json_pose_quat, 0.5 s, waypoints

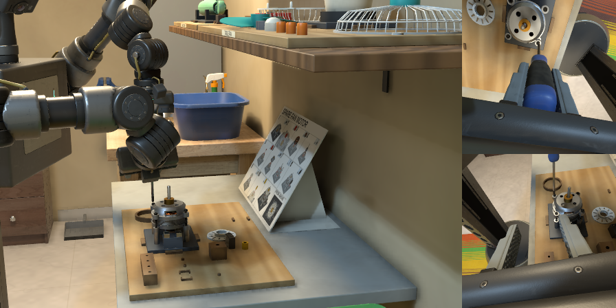R 459 -242 240, -34 81 -47, 90 42 7, 52. L 421 -37 255, 0 0 -100, -95 -32 1, 29. Base. Camera 822 -1457 558, -14 96 -22, 99 14 -1
{"right": {"position": [0.459, -0.242, 0.240], "rotation": [0.417, -0.443, -0.734, -0.303], "gripper": 0.052}, "left": {"position": [0.421, -0.037, 0.255], "rotation": [0.003, 0.813, -0.583, -0.001], "gripper": 0.029}, "base": [0.000, 0.000, 0.000]}

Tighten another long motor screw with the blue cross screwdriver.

{"right": {"position": [0.459, -0.243, 0.239], "rotation": [0.414, -0.445, -0.734, -0.302]}, "left": {"rotation": [0.001, 1.000, 0.001, -0.001], "gripper": 0.001}}
